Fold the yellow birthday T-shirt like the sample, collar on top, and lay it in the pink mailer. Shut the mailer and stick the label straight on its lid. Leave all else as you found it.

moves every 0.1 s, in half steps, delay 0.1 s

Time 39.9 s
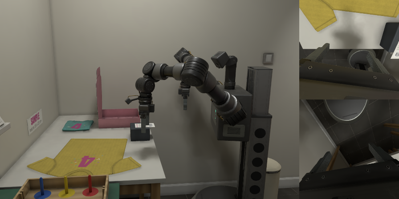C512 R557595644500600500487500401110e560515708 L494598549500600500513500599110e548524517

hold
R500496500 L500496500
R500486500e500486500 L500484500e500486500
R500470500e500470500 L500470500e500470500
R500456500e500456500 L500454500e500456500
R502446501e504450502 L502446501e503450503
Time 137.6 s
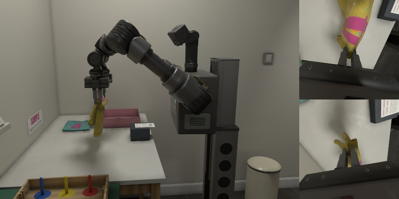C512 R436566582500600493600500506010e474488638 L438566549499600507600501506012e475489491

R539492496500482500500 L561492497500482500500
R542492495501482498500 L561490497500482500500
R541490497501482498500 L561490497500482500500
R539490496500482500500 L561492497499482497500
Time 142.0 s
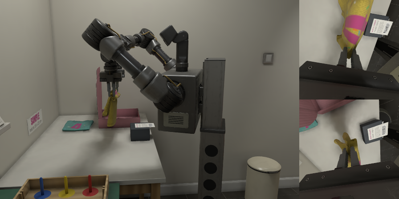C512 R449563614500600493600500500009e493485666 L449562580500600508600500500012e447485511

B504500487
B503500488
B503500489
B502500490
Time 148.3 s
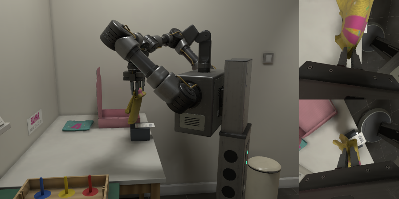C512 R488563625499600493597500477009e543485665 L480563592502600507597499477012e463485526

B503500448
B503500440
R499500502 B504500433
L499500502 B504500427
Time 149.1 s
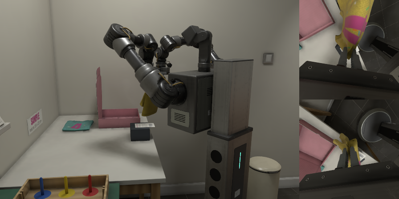C512 R522562657496600494580500440008e588485672 L501562629505600506580500441012e459485575

L500500500500502500500 B504500423
R500500500500502500497 B504500428
B504500435
B503500442
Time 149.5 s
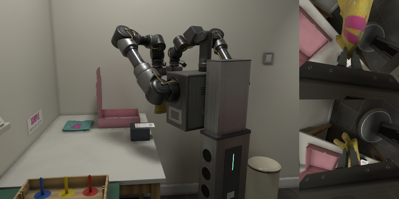C512 R541563667495600495567500426008e606485670 L516562644506600505567500426012e463485596

L496500498 B502500451
R499500497500500500497 B502500462
B502500473
B501500484
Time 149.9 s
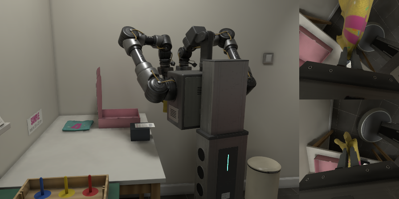C512 R557563671494600496556500417008e624485664 L528562652506600504556500417012e471485615

R496500500501498498500 L496500498 B503500494
B513500500
B529500501
B543500499
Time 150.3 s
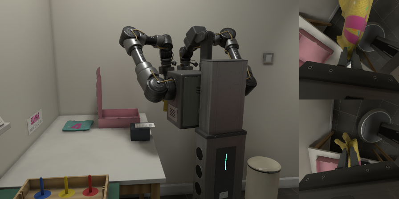C512 R557562674494600497556501417008e624485666 L528562655506600505555501417012e470485618

L499504513498500499500 B551500498
B553500499
L501500498 B546500499
B534500499
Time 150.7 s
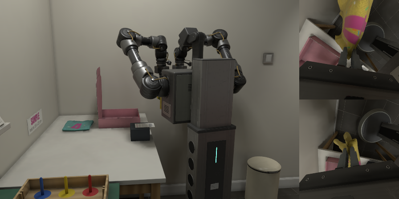C512 R550563696495600496556499417008e618485685 L521563677507600503555499417012e464485637

R502494490 B518500499
B505500503
B499500512
B500500525
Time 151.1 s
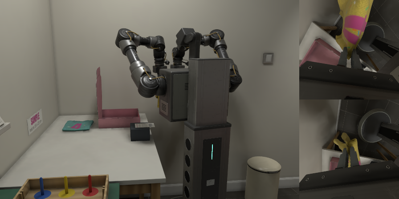C512 R548563701494600496556500417008e614485694 L519562682506600504556500417012e461486645

R496500500 B502500537
L494502504 B503500547
B503500556
L499498497500498500500 B503500562
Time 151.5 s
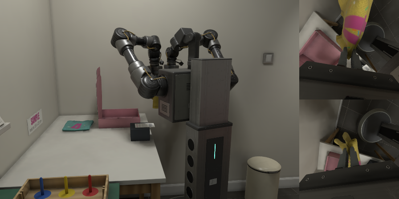C512 R532563699495600495566500425008e600485700 L506563677506600505566500425012e454486632

B503500569
R499498497 L499498497 B503500575
B504500579
B504500580
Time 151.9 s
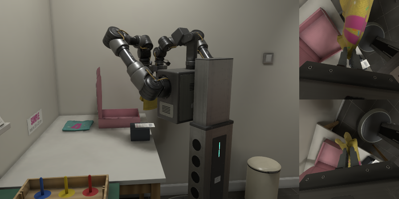C512 R512563692496600495579500439008e581485705 L491562665505600506579500439012e449485615

L499500497 B504500580
B504500580
B504500577
B504500572
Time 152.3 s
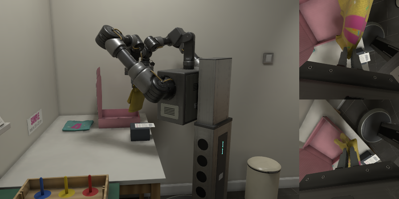C512 R488563678497600494591500459008e552485707 L474562646503600507591500459012e445486588

B503500566
B503500560
L502498501 B503500551
B502500541
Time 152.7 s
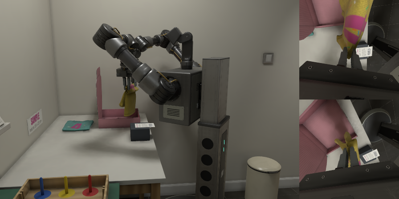C512 R471563661499600494598500479007e524485702 L464562627502600507598500479012e448486561

L501500503 B501500530
R503500503 B501500520
R504500502499500502497
R503500503 L501500503
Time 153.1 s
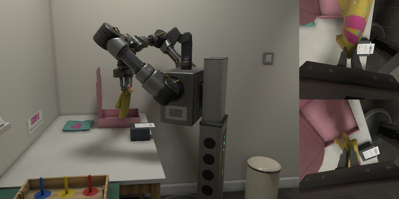C512 R466563655499600493599500485007e517485700 L461562621501600508599500486012e450486554

hold
hold
hold
hold
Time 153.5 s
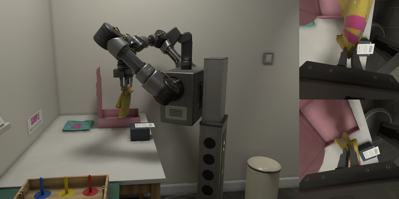C512 R467563656498600493599500485007e517485701 L461563622501600507599500486012e450486555

hold
hold
hold
hold
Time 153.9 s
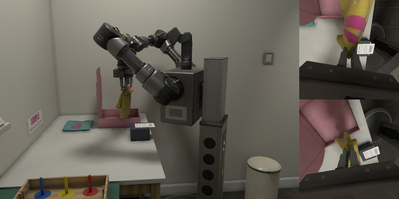C512 R467563656498600493599500485007e517485701 L461563622501600507599500485012e450486555

hold
hold
hold
hold
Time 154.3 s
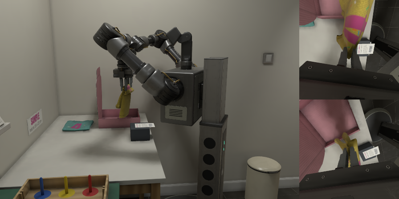C512 R467563656498600493599500485007e518485701 L461563622501600507599500485012e450486555

hold
hold
hold
hold
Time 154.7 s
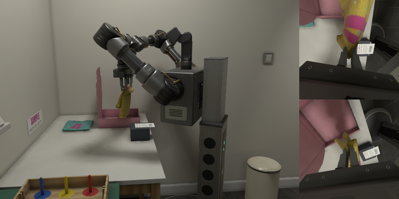C512 R467563656499600493599500485007e517485701 L461563622501600507599500485012e450486555

hold
hold
hold
hold
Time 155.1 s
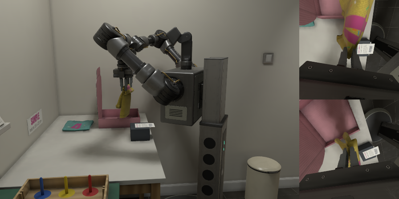C512 R467563656498600493599500485007e517485701 L461563622501600507599500485012e450486555

hold
hold
hold
hold
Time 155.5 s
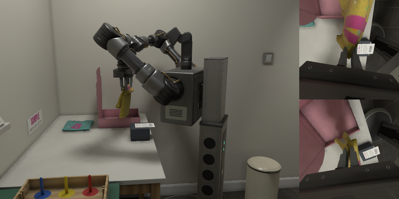C512 R467563656498600493599500485007e517485701 L461563622501600507599500485012e450486555

hold
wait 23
R485502519500496504500 L489502519500496504500
R470502541500492509500 L479502541500492509500
R462504555500490511500 L473504556500490511500
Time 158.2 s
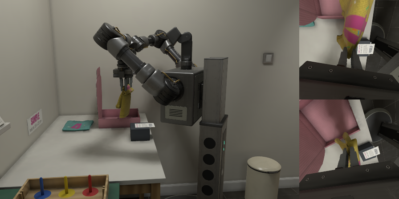C512 R466563657498600493599501486007e518485701 L461563623500600508599501486012e450486556

R460504559500490511500 L474504558500490511500
R460504554501488512500 L473504554501490512500e529490553
R459502552501490512500 L472504551501488512500e537484550
R460502550501490512500 L472502551501488512500e536488551
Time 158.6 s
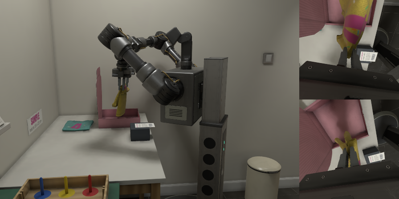C512 R458564668491599493599508493007e519487706 L455564634493600507599507493012e454485567

R461502553501490512500 L472502551501490512500
R460504554501490512500 L472502553501490513500
R461504553500490511500 L472504553501490513500
R461502553500490511500 L474504552500490511500
